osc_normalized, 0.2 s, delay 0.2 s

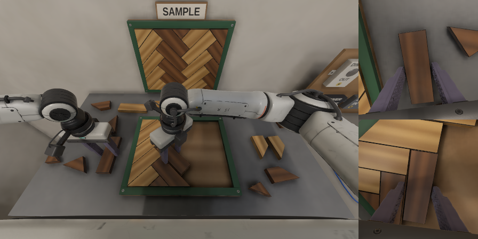R 344 30 42, -7 7 -100, 70 -70 -10, 55. L 358 277 28, 0 0 -100, 0 100 0, 54. Base. Head 0 52. Camera 145 0 500, 62 0 -78, 0 -100 0

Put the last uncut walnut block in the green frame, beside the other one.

[-0.007, 0.004, -0.002, 0.000, 0.000, 0.000, 0.15, -0.001, 0.000, 0.045, 0.000, 0.001, -0.007, 0.40, 0.000, 0.000, 0.000, 0.000, 0.000]
